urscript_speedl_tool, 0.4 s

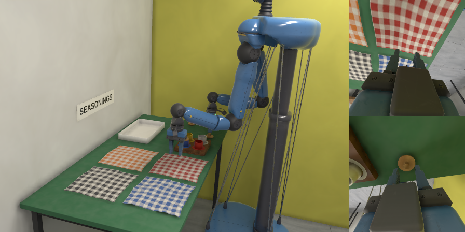R 274 753 2021, 0 100 0, 29 0 96, 44. L 35 692 1503, -1 100 0, 96 1 -29, 40. Base. Camera 1614, 1 31 95, 100 -4 0

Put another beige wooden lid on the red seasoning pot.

speedl(in_tool([0.002, -0.001, 0.050, 0.01, 0.02, 0.02]), a=5) # right
rq_move(153) # right
speedl(in_tool([0.000, 0.000, 0.000, 0.00, 0.00, 0.00]), a=5) # left
rq_move(146) # left
set_base([0.000, 0.000, 0.000])
